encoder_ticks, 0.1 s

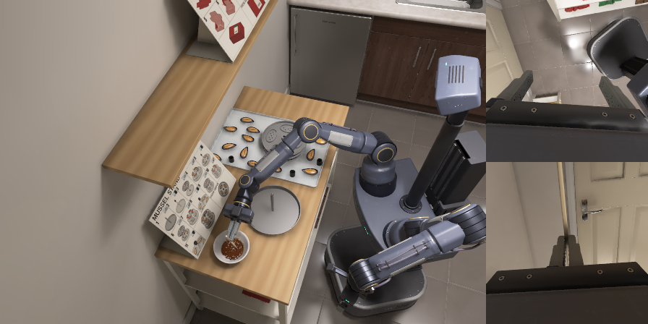R joints 0 64 20 56 57 33 73, 739 64 193, 49 85 -21, -86 50 0, 5. L joints -6 2 -21 106 -16 65 -54, 376 344 181, 6 -6 -100, -70 -71 0, 110. Torso joints 513. Base. Camera 664 682 1503, -2 -59 -81, -98 16 -10
2053,2773,2278,2687,2698,2423,2881,5,1978,2074,1806,3252,1871,2784,1429,110,513,0,0,2048

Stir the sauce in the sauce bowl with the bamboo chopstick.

2062,2784,2255,2641,2678,2471,2912,0,1978,2075,1806,3251,1871,2784,1429,110,513,0,0,2048
